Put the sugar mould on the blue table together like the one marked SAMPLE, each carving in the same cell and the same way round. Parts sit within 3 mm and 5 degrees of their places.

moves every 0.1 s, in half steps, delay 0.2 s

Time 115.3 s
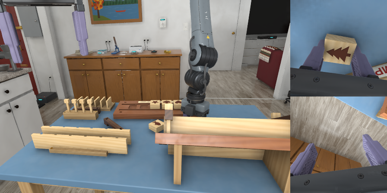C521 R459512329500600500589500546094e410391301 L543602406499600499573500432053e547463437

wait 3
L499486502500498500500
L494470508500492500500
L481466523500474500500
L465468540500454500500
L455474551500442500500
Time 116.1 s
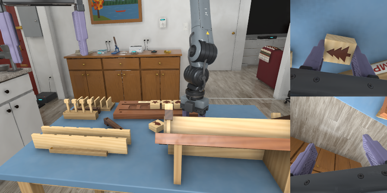C521 R459512329500600500589500546094e410391301 L542598407499600499577500436053e548460438

L452478554500436500500
L448478557500434500500
L447478559500432500500
L449480559500432500500
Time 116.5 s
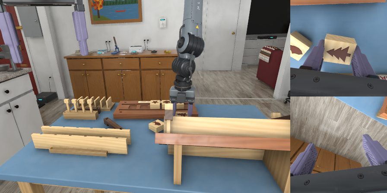C521 R459512329500600500589500546094e410391301 L532592418500600499597500476053e547454445

L449480559500432500500
L449478559500434500500
L450478556500434500500
L449482559500432500500
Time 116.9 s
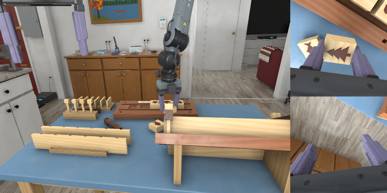C521 R459512329500600500589500546094e410391301 L520588431501600499596500528053e546449450

L449486559498434500500
L447492559498434500500
L448498557500432500500
L448500557500434500500
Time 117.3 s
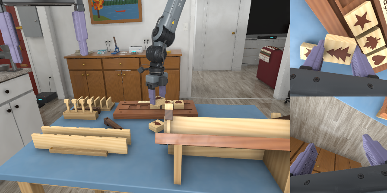C521 R459512329500600500589500546094e410391301 L508584444501600499570500572053e545447453

L450502556500436500500
L455516551500442500500e488544501
L463530541500452500500
L480536520500472500500
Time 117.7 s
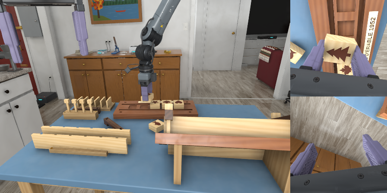C521 R459512329500600500589500546094e410391301 L497585456501600500526500597053e543452455

L492532510
L500520500
hold
L502500500
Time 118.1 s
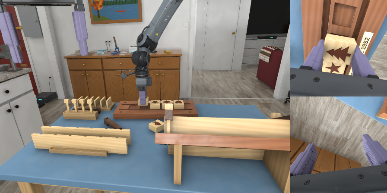C521 R459512329500600500589500546094e410391301 L493592460501600500509500600053e540461455

hold
L500500500
L500504500
L500508500
L500510500
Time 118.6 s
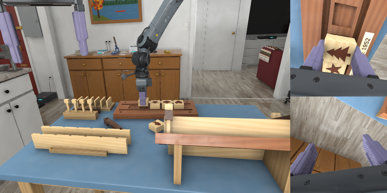C521 R459512329500600500589500546094e410391301 L493592460501600500509500600053e540462454

L500512500500500498500
L500512500
L500510500
L502508500
